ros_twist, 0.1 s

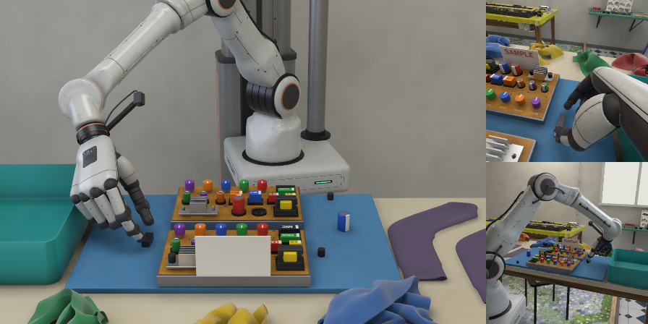R 578 -386 52, 17 47 -86, 95 -33 0, 26, tips 21 33 176, 21 99 178, 9 62 106, -14 57 94, -30 55 85. Base. Camera 1850 -422 684, -91 17 -37, 19 98 -1

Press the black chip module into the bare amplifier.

twist: {linear: {x: 0.008, y: -0.003, z: -0.033}, angular: {x: 0.00, y: 0.00, z: 0.00}}
gripper: {position: 0.026}
thumb: {thumb_x: 0.000, thumb_y: 0.000, thumb_z: 0.000}
index: {index_x: 0.000, index_y: 0.000, index_z: 0.000}
middle: {middle_x: 0.000, middle_y: 0.000, middle_z: 0.000}
ring: {ring_x: 0.000, ring_y: 0.000, ring_z: 0.000}
little: {little_x: 0.000, little_y: 0.000, little_z: 0.000}
cmd_vel: {linear: {x: 0.000, y: 0.000}, angular: {z: 0.00}}
